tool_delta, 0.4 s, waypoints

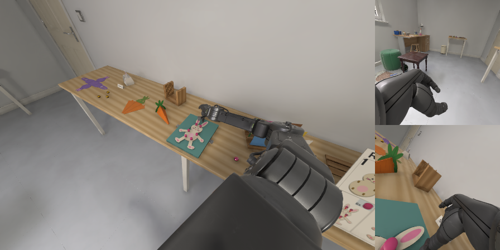R 89 560 636, -14 93 34, -18 -36 91, 60, tips 13 -10 103, 13 89 104, 6 36 62, -8 34 56, -18 33 50. L -538 587 -104, -4 71 70, 100 1 4, 14, tips 12 -20 105, 13 -58 105, 6 -37 62, -8 -34 55, -18 -33 50. Base. Head -40 46. Camera 606, 0 72 69, 100 0 0

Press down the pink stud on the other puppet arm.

R503508479500500500499t500500500i500500500m500501499r500500499l500500500 L500500500500500500499t500500500i500501500m500500499r500500500l500500500 E500500
